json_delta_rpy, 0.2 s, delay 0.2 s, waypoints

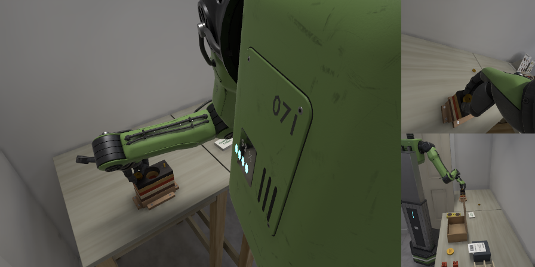R 284 -427 123, 0 0 -100, -37 -93 0, 18, tips 16 31 124, 23 63 125, 6 65 125, -10 43 56. Base. Camera 195 112 686, -16 -77 -62, -98 22 -2

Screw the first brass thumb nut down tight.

{"arm": {"position": {"x": -1.6, "y": -2.1, "z": -0.6}, "rotation": {"roll": -0.9, "pitch": 0.1, "yaw": -6.6}, "grip": 0.28, "thumb": {"thumb_x": -0.3, "thumb_y": -6.3, "thumb_z": 0.3}, "index": {"index_x": 0.3, "index_y": 5.6, "index_z": 0.1}, "middle": {"middle_x": 0.6, "middle_y": 5.5, "middle_z": -0.2}, "ring": {"ring_x": 0.1, "ring_y": -1.2, "ring_z": 1.0}}}
